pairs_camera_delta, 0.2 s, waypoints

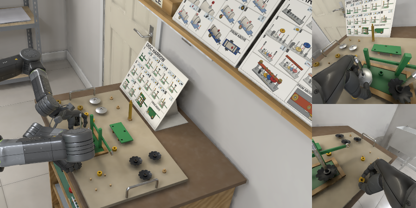R -328 250 1570, 15 56 82, 84 36 -40, 6, tips 15 31 124, 16 61 125, 7 44 67, -10 40 59, -21 39 53. L -333 122 1722, 31 86 40, -38 50 -78, 31, tips 16 -16 108, 16 -79 110, 6 -45 63, -10 -43 56, -22 -41 51. Base. Camera 1157, 9 -82 -56

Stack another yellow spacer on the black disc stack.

R: position x=+0 y=+0 z=+0 grip=-6 thumb thumb_x=+1 thumb_y=+10 thumb_z=-3 index index_x=+2 index_y=-11 index_z=-4 middle middle_x=+0 middle_y=+0 middle_z=-3 ring ring_x=+0 ring_y=+1 ring_z=-2 little little_x=+0 little_y=+1 little_z=-2 | L: position x=+0 y=+0 z=+0 rotation rx=+0.0 ry=+0.0 rz=+0.1 grip=+4 thumb thumb_x=-1 thumb_y=+4 thumb_z=+3 index index_x=+0 index_y=-1 index_z=+3 middle middle_x=+0 middle_y=+1 middle_z=+5 ring ring_x=+0 ring_y=+1 ring_z=+4 little little_x=+1 little_y=+1 little_z=+3 | base forward=+0 left=+0 turn_left=+0.0
